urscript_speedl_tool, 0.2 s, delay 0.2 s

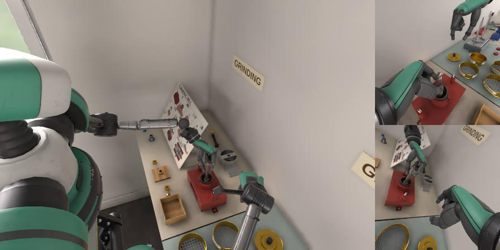R 183 687 455, 4 99 17, 18 -17 97, 24, tips 15 19 124, 16 74 125, 6 43 74, -10 40 66, -21 39 59. L 70 755 610, -2 82 -57, -99 8 15, 0, tips 16 -36 124, 16 -58 125, 7 -45 63, -10 -43 56, -22 -42 51. Base. Camera 906, -1 64 77, 100 2 0

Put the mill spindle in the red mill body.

speedl(in_tool([0.000, 0.000, 0.000, 0.00, 0.00, 0.00]), a=5) # right
rq_move(190) # right
set_thumb([0.000, 0.000, 0.000]) # right
set_index([0.000, 0.000, 0.000]) # right
set_middle([0.000, 0.000, 0.000]) # right
set_ring([0.000, 0.000, 0.000]) # right
set_little([0.000, 0.000, 0.000]) # right
speedl(in_tool([-0.008, 0.001, 0.011, 0.00, 0.00, 0.00]), a=5) # left
rq_move(255) # left
set_thumb([0.000, 0.000, 0.000]) # left
set_index([0.000, 0.000, 0.000]) # left
set_middle([0.000, 0.000, 0.000]) # left
set_ring([0.000, 0.000, 0.000]) # left
set_little([0.000, 0.000, 0.000]) # left
set_base([0.000, 0.000, 0.00])
